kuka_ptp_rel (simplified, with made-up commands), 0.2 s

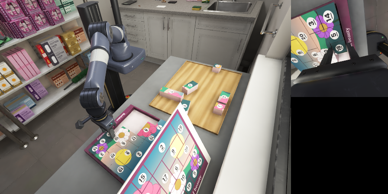R joints 56 72 31 0 76 37, 429 -546 58, 0 0 -100, -100 5 0, 48. Torso joints 556. Base. Camera 845 -746 653, -46 56 -69, 83 56 -10

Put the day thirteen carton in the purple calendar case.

GRIP(57.1)
